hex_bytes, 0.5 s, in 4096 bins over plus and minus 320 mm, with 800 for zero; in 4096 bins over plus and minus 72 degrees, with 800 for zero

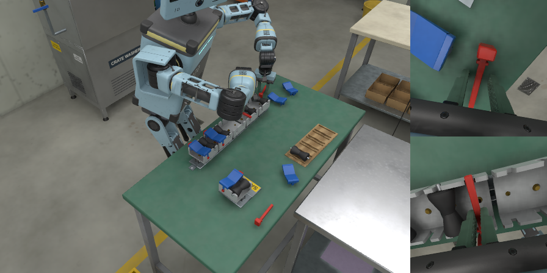R 146 1061 1275, 0 100 1, -66 1 -75, 9. L 291 1135 1534, 0 100 0, -92 0 40, 32. Base. Camera 1150, -2 69 72, 100 3 0

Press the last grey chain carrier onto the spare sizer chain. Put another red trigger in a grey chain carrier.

802800872800800800FFD801801802800800800B60800800800
